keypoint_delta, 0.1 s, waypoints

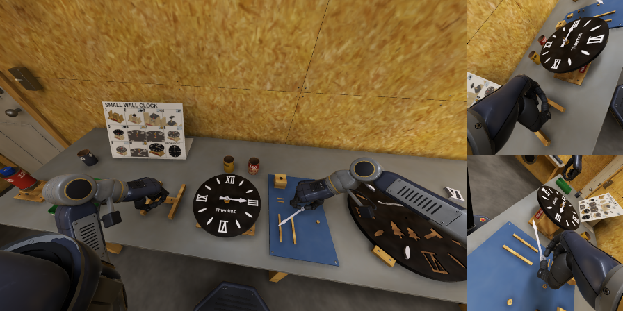R 244 533 268, -3 100 0, -99 -3 10, 2, tips 18 34 106, 19 57 108, 6 45 63, -10 43 56, -22 42 51. L -256 490 257, 0 100 0, -68 0 -73, 0, tips 17 -40 106, 19 -51 108, 7 -44 68, -10 -41 60, -22 -40 55. Base. Camera 634, 0 70 71, 100 0 0

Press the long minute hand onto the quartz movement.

R475478502495499497506499507t500505497i501493497m500500500r500500500l501500501 L499500500497501497503501504t500499499i501502499m500500500r500500500l501500499 B500500500
